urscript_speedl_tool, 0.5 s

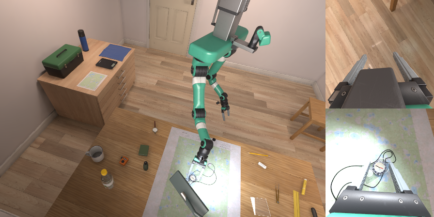R 288 1150 430, -24 81 -54, -91 0 41, 56. L 752 1366 1126, 35 88 -33, -69 0 -73, 80. Base. Camera 1938, 5 75 66, 100 -7 0

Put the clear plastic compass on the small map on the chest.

speedl(in_tool([-0.004, 0.001, 0.006, 0.00, 0.00, 0.00]), a=5) # right
rq_move(76) # right
speedl(in_tool([0.000, 0.000, 0.000, 0.00, 0.00, 0.00]), a=5) # left
rq_move(0) # left
set_base([0.000, 0.000, 0.000])
